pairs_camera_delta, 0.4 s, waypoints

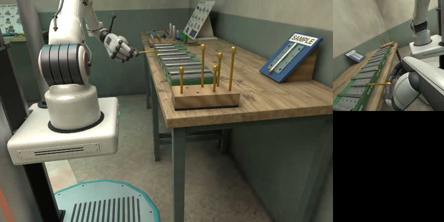R -138 -288 1218, 86 43 29, 8 43 -90, 0, tips 24 52 154, 26 79 156, 9 64 90, -14 60 80, -31 59 72. Base. Camera 1118, -2 -90 -43

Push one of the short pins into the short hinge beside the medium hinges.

position x=+6 y=+0 z=+1 rotation rx=+0.0 ry=-0.1 rz=+0.0 thumb thumb_x=+2 thumb_y=+12 thumb_z=-5 index index_x=+2 index_y=-12 index_z=-6 middle middle_x=+0 middle_y=+0 middle_z=+0 ring ring_x=+0 ring_y=+0 ring_z=+0 little little_x=+1 little_y=-1 little_z=+1 | base forward=+0 left=+0 turn_left=+0.0
